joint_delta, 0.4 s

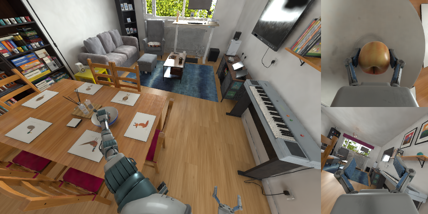R joints -22 -1 4 108 -39 56 -159, 373 -143 186, 66 48 58, 28 -87 40, 96. L joints 1 48 66 53 12 -63 -140, 155 932 65, 10 55 -83, 92 26 28, 72. Torso joints 362. Base. Head 45 46. Camera 63 63 927, 49 49 -72, 70 -71 0

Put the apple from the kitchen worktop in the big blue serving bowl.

R500500499500499499500500 L549546460344504600481524 B500500500 E500500
